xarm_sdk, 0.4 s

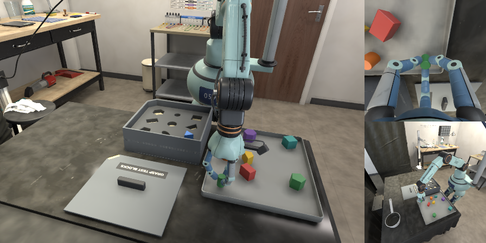R 570 116 804, 1 0 -100, 87 -50 1, 17, tips 0 -16 146, 14 8 146, -15 9 146. Base. Camera 1091 143 1280, -83 -23 -51, -29 96 3
arm.set_servo_cartesian([570.1, 116.2, 804.0, 179.6, -0.4, 60.0])
arm.set_gripper_position(99)
arm.move_thumb(0.0, -15.6, 146.3)
arm.move_index(14.0, 8.4, 146.2)
arm.move_middle(-14.6, 8.6, 146.0)
base.move(0.0, 0.0, 0.0)

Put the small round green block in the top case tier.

arm.set_servo_cartesian([542.5, 93.0, 860.6, 179.7, -0.3, 60.0])
arm.set_gripper_position(11)
arm.move_thumb(0.0, -5.8, 142.3)
arm.move_index(2.0, 1.9, 140.1)
arm.move_middle(-3.5, 2.1, 139.9)
base.move(-0.2, 0.0, 0.0)
